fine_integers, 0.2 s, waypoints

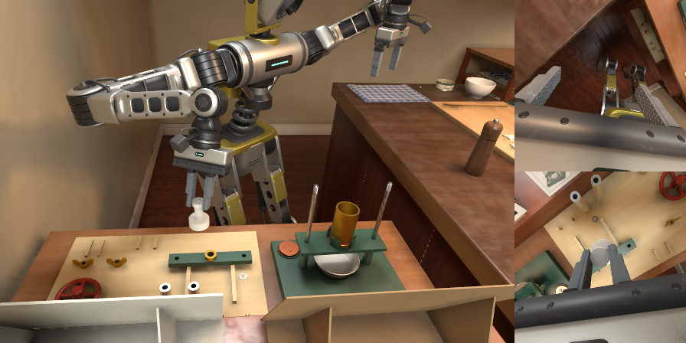R 293 -448 247, 16 -31 -94, -87 -48 1, 25. L 318 256 411, 0 0 -100, 0 -100 0, 110. Base. Camera 775 -802 703, -57 63 -54, 72 69 5
29320,-44827,24682,25183,-14820,4419,2471,31799,25602,41133,-31416,-15,-28,11000,0,0,0

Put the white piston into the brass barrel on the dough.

33801,-41905,26315,25622,-14361,4511,1863,31766,25624,41076,-31423,-22,-11,11000,-4,-4,-4
